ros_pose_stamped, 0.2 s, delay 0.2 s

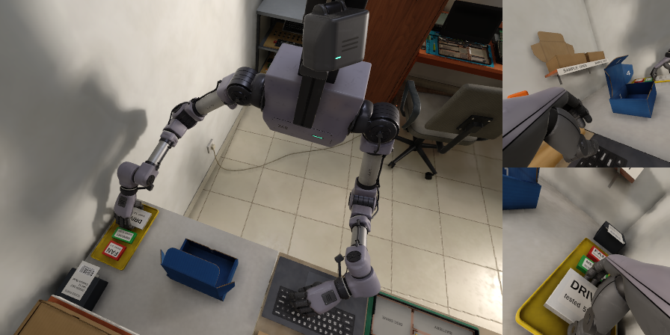R 460 -560 838, 0 0 -100, 100 1 0, 71, tips 15 2 124, 24 88 125, 5 89 125, -14 88 122, -35 82 109. L 523 152 944, 10 -54 -84, -74 52 -43, 29, tips 15 -25 125, 22 -69 126, 5 -69 126, -13 -69 122, -33 -70 109. Base. Camera 708 43 1921, -51 -18 -84, -35 94 1
right_pose: {position: {x: 0.4595, y: -0.5595, z: 0.8381}, orientation: {x: 0.702, y: 0.712, z: 0.000, w: 0.001}}
right_gripper: {position: 0.0710}
right_thumb: {thumb_x: 0.0149, thumb_y: 0.0023, thumb_z: 0.1241}
right_index: {index_x: 0.0243, index_y: 0.0881, index_z: 0.1251}
right_middle: {middle_x: 0.0050, middle_y: 0.0885, middle_z: 0.1248}
right_ring: {ring_x: -0.0145, ring_y: 0.0884, ring_z: 0.1219}
right_little: {little_x: -0.0354, little_y: 0.0820, little_z: 0.1094}
left_pose: {position: {x: 0.5226, y: 0.1521, z: 0.9437}, orientation: {x: 0.402, y: -0.870, z: 0.277, w: 0.070}}
left_gripper: {position: 0.0290}
left_thumb: {thumb_x: 0.0151, thumb_y: -0.0248, thumb_z: 0.1247}
left_index: {index_x: 0.0224, index_y: -0.0690, index_z: 0.1258}
left_middle: {middle_x: 0.0050, middle_y: -0.0685, middle_z: 0.1255}
left_ring: {ring_x: -0.0127, ring_y: -0.0689, ring_z: 0.1217}
left_little: {little_x: -0.0328, little_y: -0.0696, little_z: 0.1092}
base: {forward: 0.0000, left: 0.0000, turn_left: 0.000}

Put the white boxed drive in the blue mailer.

right_pose: {position: {x: 0.4562, y: -0.5537, z: 0.8726}, orientation: {x: 0.702, y: 0.712, z: -0.001, w: 0.000}}
right_gripper: {position: 0.0565}
right_thumb: {thumb_x: 0.0157, thumb_y: 0.0150, thumb_z: 0.1241}
right_index: {index_x: 0.0233, index_y: 0.0802, index_z: 0.1251}
right_middle: {middle_x: 0.0050, middle_y: 0.0848, middle_z: 0.1248}
right_ring: {ring_x: -0.0144, ring_y: 0.0862, ring_z: 0.1221}
right_little: {little_x: -0.0356, little_y: 0.0819, little_z: 0.1094}
left_pose: {position: {x: 0.5225, y: 0.1522, z: 0.9437}, orientation: {x: 0.402, y: -0.870, z: 0.277, w: 0.070}}
left_gripper: {position: 0.0288}
left_thumb: {thumb_x: 0.0152, thumb_y: -0.0256, thumb_z: 0.1244}
left_index: {index_x: 0.0228, index_y: -0.0683, index_z: 0.1253}
left_middle: {middle_x: 0.0050, middle_y: -0.0685, middle_z: 0.1256}
left_ring: {ring_x: -0.0132, ring_y: -0.0694, ring_z: 0.1218}
left_little: {little_x: -0.0330, little_y: -0.0694, little_z: 0.1091}
base: {forward: -0.0001, left: -0.0001, turn_left: 0.000}
